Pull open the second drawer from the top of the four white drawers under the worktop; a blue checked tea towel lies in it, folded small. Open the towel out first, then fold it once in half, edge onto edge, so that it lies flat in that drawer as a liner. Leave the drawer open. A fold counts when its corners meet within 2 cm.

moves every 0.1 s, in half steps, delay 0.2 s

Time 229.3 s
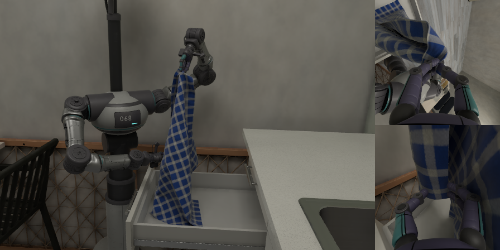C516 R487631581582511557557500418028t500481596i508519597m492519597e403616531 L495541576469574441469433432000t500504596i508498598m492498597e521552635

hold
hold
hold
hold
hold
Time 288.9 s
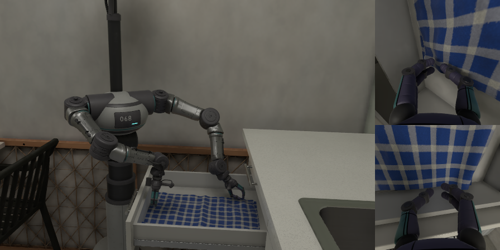C516 R470669543488598483499483401011t500489596i508511597m492510597e426605536 L564681583563577490426564520008t500510596i508490597m492491597e527602617

R490530463496500501500 L516504502
R493528473 L516500502
R496524480 L518498501
R498518484 L518498501
R498516484 L516500502
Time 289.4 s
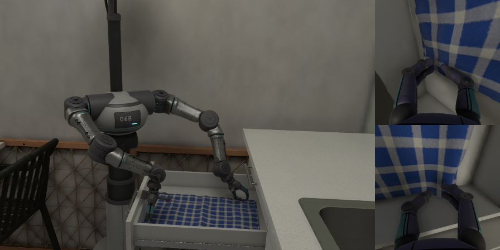C516 R467677533486597480499479402011t500489596i508511597m492510597e425608537 L569682583563577490426564520009t500511596i508490597m492490597e526603616

R499514486 L517500504
R499512486 L518500501
R500512485 L518500501
R499514486 L518500501
R499512486 L516500502
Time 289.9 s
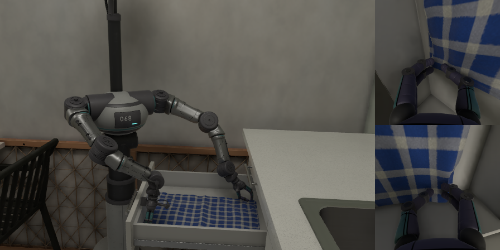C516 R467681528486597480499479402010t500489596i508511597m492510597e426610539 L573682584563577490426564520009t500511596i508490597m492490597e526604614

R499508486 L516496502
R500504483 L516490502
R500500483 L507476501
R501494487 L496462501
R503478492 L477452503
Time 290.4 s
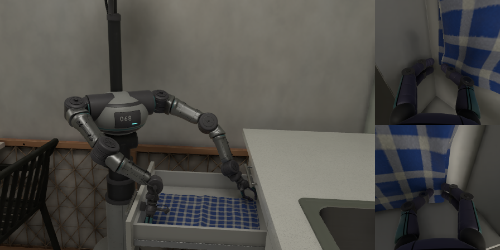C516 R467683524486597480499479402011t500489596i508510597m492510597e426612541 L577679584563577490426564520009t500511596i508490597m492490597e526603614

R506460498e491482478 L460448503e516456552
R509444505e490474474 L443446503
R513434512e495464476 L432446503499500503500
R516424519e500458478 L428448503497500508500
R519418527e504458483 L428448499496500512500
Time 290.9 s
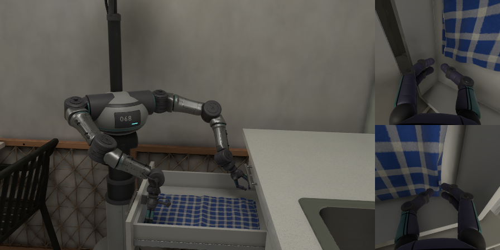C516 R470669525487597480499479402011t500489596i508510597m492510597e425605536 L564664585562578490425563520009t500511596i508490597m492490597e530592627

R517420527 L430448498497500514500
R517426526 L432452497495498515500
R514442520 L445462498496498512500
R510462515 L462474498497500510500
R505480507 L482486499
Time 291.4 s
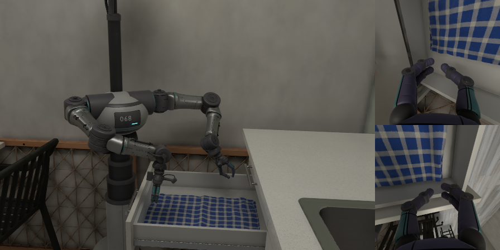C516 R474651531486597479499479402011t500489596i508510597m492510597e427595533 L548653585553584487418555517009t500511596i508490597m492490597e529587637

R501494502
hold
L500500500
R498498501t500499500i500501500m500501500 L497498499t500502500i500498500m500498500
R498490501504500499500t500495500i500505500m500505500 L496490495498500501500t500505500i500495500m500495500
R500480500507498495500t500492500i500508500m500508500 L492480490496500501500t500508500i500492500m500492500
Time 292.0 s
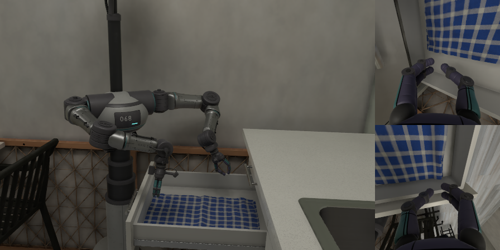C516 R474649532486597480499479402011t500489596i508511597m492510597e427593533 L545651585551585487417553517010t500511596i508489597m492489597e529586638

R500472500507498495500t500490500i500510500m500511500 L489472489496500501500t500510500i500490500m500490500
R499470498507498495500t500489500i500511500m500512500e485492489 L490470487496502501500t500511500i500489500m500489500
R499470498509498494500t500489500i500512500m500512500 L490470487494502502500t500512500i500488500m500488500
R500470500509498494500t500491500i500510500m500509500 L490470487494502502500t500510500i500490500m500490500
R500470500509498496500 L488470487496502501500t500506500
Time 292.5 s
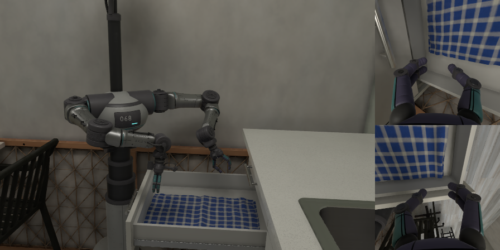C516 R475641532492599487500487401042t500473596i508526597m492526597e424590530 L542643581550585482416552516041t500527596i508474597m492474597e528585639

R497470499509498496500 L488470486496502500500
R498472501509498494500 L490472487494500500500
R500476500507500495500 L491476488494500502500
R500486500 L495486493
Rm500501500
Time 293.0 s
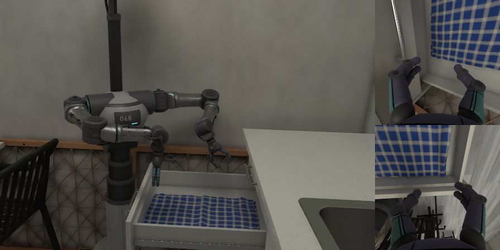C516 R474635532496600494501494400049t500470596i508530597m492530597e421587528 L540637578548585478416552514049t500531596i508470597m492470597e528583639

hold
hold
hold
hold
R500498500
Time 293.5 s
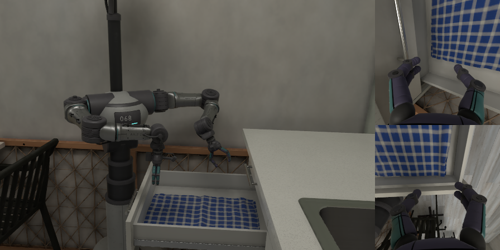C516 R474634532496600494501494400050t500469596i508530597m492530597e421587528 L540636578548585478416552514050t500531596i508470597m492470597e528583639

hold
hold
hold
hold
hold
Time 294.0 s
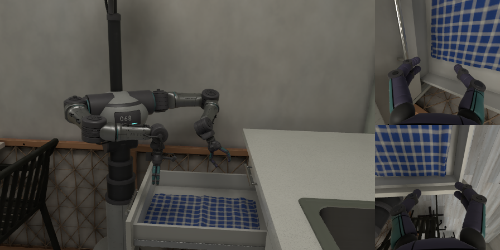C516 R474634532496600494501494400050t500469596i508530597m492530597e421586528 L540636578548585478416552514050t500531596i508470597m492470597e528583639

done
